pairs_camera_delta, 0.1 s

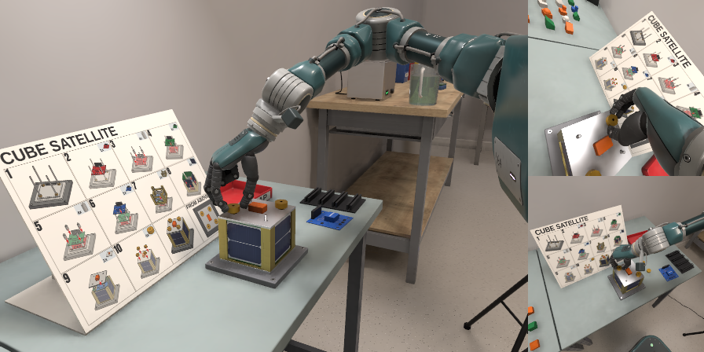R -55 50 792, 1 95 31, -98 7 -20, 21, tips 14 30 124, 24 66 125, 7 66 124, -10 43 56, -22 42 51. Base. Camera 420, -1 -95 -31

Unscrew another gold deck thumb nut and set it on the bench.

position x=-1 y=+0 z=-1 rotation rx=+0.1 ry=+22.8 rz=+7.4 grip=-1 thumb thumb_x=+0 thumb_y=+1 thumb_z=+0 index index_x=-1 index_y=-2 index_z=-1 middle middle_x=+0 middle_y=+0 middle_z=+0 ring ring_x=+0 ring_y=+0 ring_z=+0 little little_x=+0 little_y=+0 little_z=+0 | base forward=+0 left=+0 turn_left=+0.0
